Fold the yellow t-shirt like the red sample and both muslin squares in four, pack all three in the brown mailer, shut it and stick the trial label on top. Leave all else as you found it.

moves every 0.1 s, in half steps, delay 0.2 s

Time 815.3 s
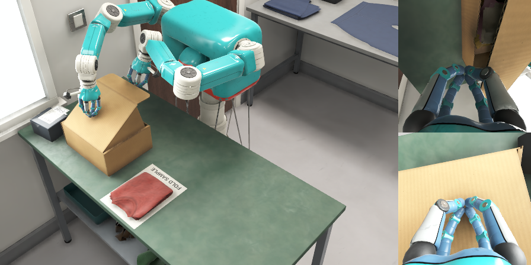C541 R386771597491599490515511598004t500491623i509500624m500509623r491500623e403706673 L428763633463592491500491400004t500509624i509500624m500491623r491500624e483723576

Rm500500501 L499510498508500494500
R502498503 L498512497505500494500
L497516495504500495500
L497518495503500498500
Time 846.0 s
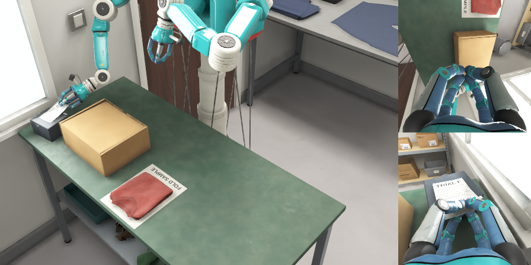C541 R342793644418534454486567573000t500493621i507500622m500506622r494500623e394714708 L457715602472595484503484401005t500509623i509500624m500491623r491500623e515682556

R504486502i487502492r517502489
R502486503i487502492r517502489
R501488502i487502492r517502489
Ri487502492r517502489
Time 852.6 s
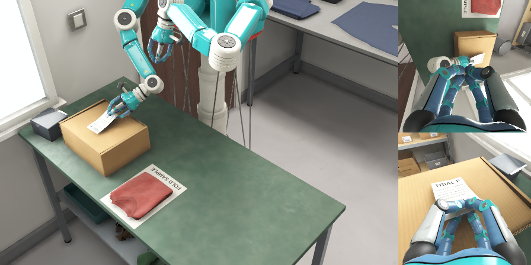C541 R403781609416544470506564577000t500493621i507500622m500506622r494500622e420715677 L457715602472595484503484401005t500509623i509500624m500491623r491500623e515682555

R501502502500500497500i489503493r519503486
R501500502500500497500i489503493r519503486
Ri489503494r519503487
Ri489503494r519503487
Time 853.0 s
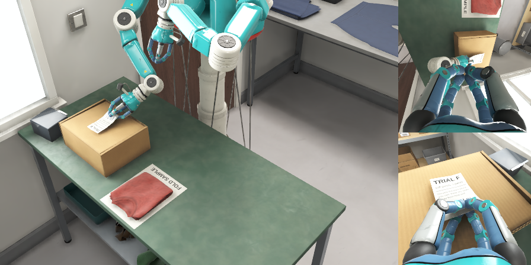C541 R403782609417548470508562578000t500493621i507500622m500506622r494500622e419715677 L457715602472595484503484401005t500509623i509500624m500491623r491500623e515682555

Ri489503494r519503487
R501496502t500503499i493502497m500491495r512502493
R501494502t500501500i499500499m500498499r502500499
Rt500499500i501500500m500501500r499500500
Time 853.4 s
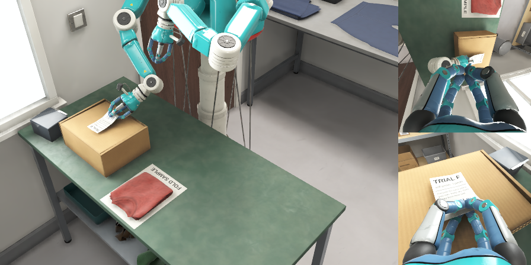C541 R404782609418548471508562578000t500493621i507500622m500506622r494500622e419715677 L457715602472595484503484401005t500509623i509500624m500491623r491500623e515682555

R501494502t500497500i502500500m500502500r498500500
Rt500496499i503500499m500503499r497500499
Rt500493500i507500500m500508500r492500500
R501496502t500493501i508500500m500508500r490500500
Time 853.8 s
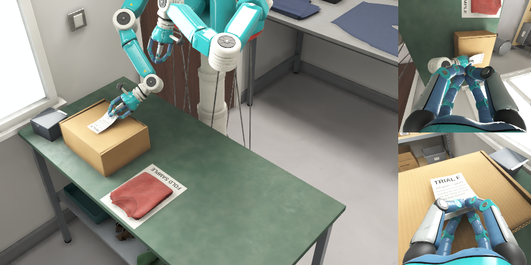C541 R404782609418548471508562578003t500492622i509500623m500508623r492500623e419714677 L457715602472595484503484401005t500509623i509500624m500491623r491500623e515682555

R505496504500500497500r489500501
R509496506501498494500t500497501m500504500r491500500
R511496509501498494500t500498501r493500501
R512496511503498493500
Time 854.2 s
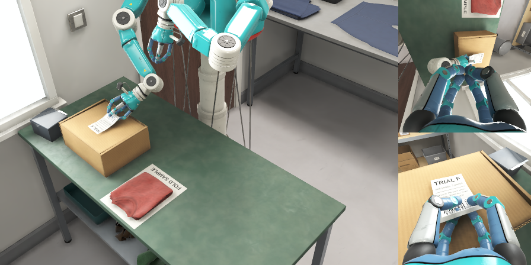C541 R404782609418549471509562578018t500484622i516500623m500515623r484500622e418714677 L457715602472595484503484401005t500509623i509500624m500491623r491500623e515682555

R515496511503498493500r498500501
R515494511504498492500r500500501
R516494513503498490500r502500500
R516492513503496490500r503500500
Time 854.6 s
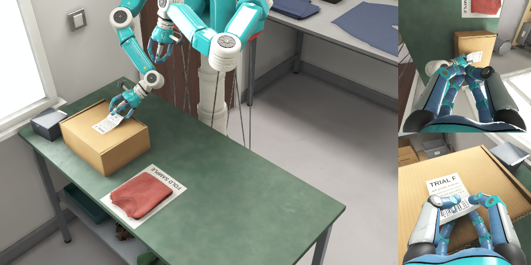C541 R406781611421553470510560579021t500483623i517500623m500517623r477500623e415713679 L457715602472595484503484401005t500509623i509500624m500491623r491500623e515682555

R515490514503496490500r503500500
R512490511503498493500r503500500
R507494507502500496500r503500500
R504496502r503500499
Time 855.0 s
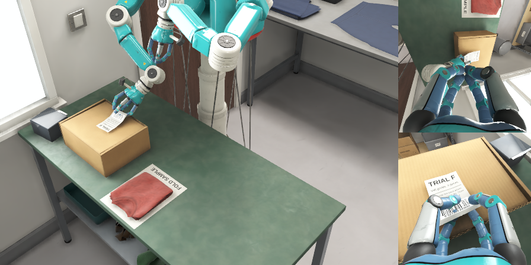C541 R410780614426560470513557581021t500482623i518500623m500517623r479500624e412712681 L457715602472595484503484401005t500509623i509500624m500491623r491500623e515682555

hold
hold
hold
hold
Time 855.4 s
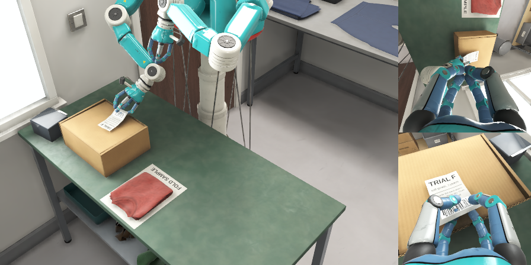C541 R411780615427562470514556582021t500482623i518500623m500517623r483500623e411711681 L457715602472595484503484401005t500509623i509500624m500491623r491500623e515682555

R500498500 L497502495498504501500
R497498500 L490508490498510504500
R496498498498500501500 L485514486497512507500
R495496496 L483516483497514507500
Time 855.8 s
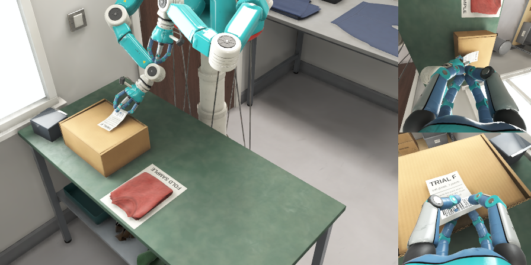C541 R411780615427562470514556582021t500482623i518500623m500517623r483500623e411711681 L456715601471594484502484401005t500509623i509500624m500491623r491500623e515682555

R495498496498502501500 L479520481497516507500
R493498497 L476524480496518508500
R495498496498502501500 L475526478495520511500
R492496496r500500501 L471530476495520511500
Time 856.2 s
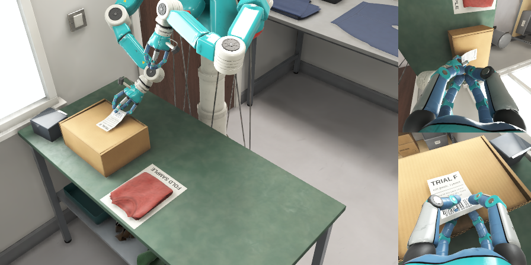C541 R409780614426561470514557581021t500482623i518500623m500517623r483500623e411711681 L452720598465593486492482402005t500509623i509500624m500491623r491500623e519685554

R492496496498502504500 L467536477495522511500
R490498497r499500501 L464538477495524511500
R493498497498502501500 L462542478495524513500
R492498496498502501500 L459546477495526513500
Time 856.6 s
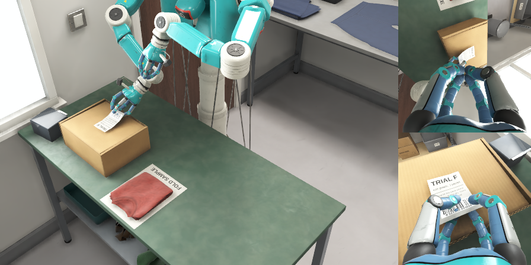C541 R407780613425559470514558580021t500482623i518500623m500517623r483500623e412712680 L445727593457589489478478405005t500509623i509500624m500491623r491500623e523689554

R491498494497502502500r500500499 L457550477495528513500
R491498494 L453552479493528515500
R491500494498502501500 L442558484493530515500e491524511
R491500494 L434566490493532515500e475526517
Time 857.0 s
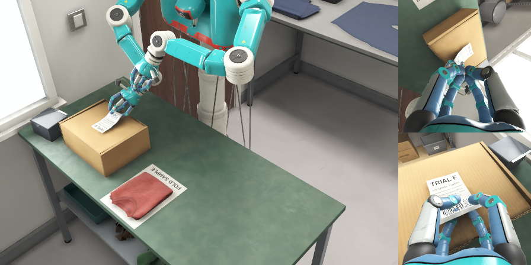C541 R405780611424558471514559579021t500482623i518500623m500517623r482500624e412712680 L435737587447585496462472412005t500509623i509500624m500491623r491500623e526695554

R492500496498502501500r499500500 L431568495493532515500e467530523
R490498497497502502500 L431568500494530516500e459530529
R492498496497502502500 L435566504494530516500e454526532
R495498496 L440560508495530513500e451522535
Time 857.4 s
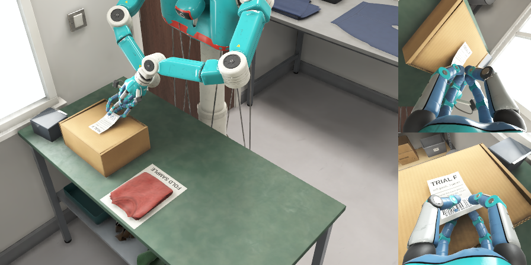C541 R403781610423557471515560578021t500482623i518500623m500517623r482500623e413712679 L421752585438578505446463424005t500509623i509500624m500491623r491500623e522701558

R499498498498502501500 L448552512495522511500e450520537
R498498501 L453546513496516508500
R498498501 L460540513497512507500
L464538515498510504500
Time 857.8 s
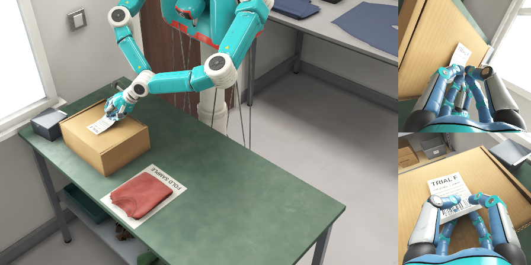C541 R402781609422556471516562577021t500482623i518500623m500517623r482500623e414712679 L407766586433572516436454438005t500509623i509500624m500491623r491500623e511705566

Rr501500501 L467534516498508504500
R500498500 L472530515498508504500
L476526515498506504500
L478522513498506504500
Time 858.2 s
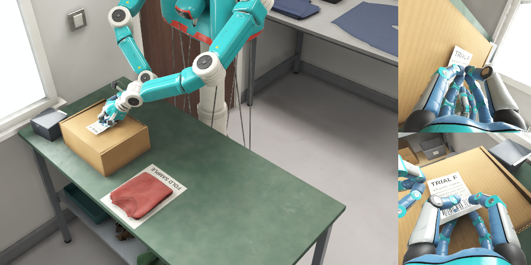C541 R401781609422556471516562577021t500482623i518500623m500517623r482500623e414712679 L398775589431570520433451444005t500509623i509500624m500491623r491500623e502710575

L482516513498506501500
Rr500500499 L486514512498504501500
L493506507
hold
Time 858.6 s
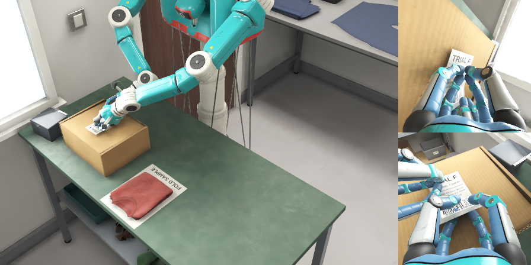C541 R401781609422556471516562577021t500482623i518500623m500517623r483500624e415712679 L393780592431569523432449448005t500509623i509500624m500491623r491500623e496714585

hold
hold
hold
L501498502
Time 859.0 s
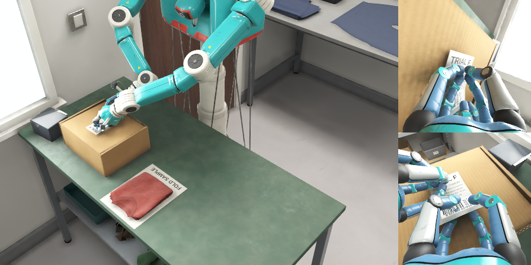C541 R401781609422556471516562577021t500482623i518500623m500517623r483500623e415712679 L392781592431568523432448448005t500509623i509500624m500491623r491500623e495714587

L501500502
Rr499500500 L501504502
L503504500
L503504500
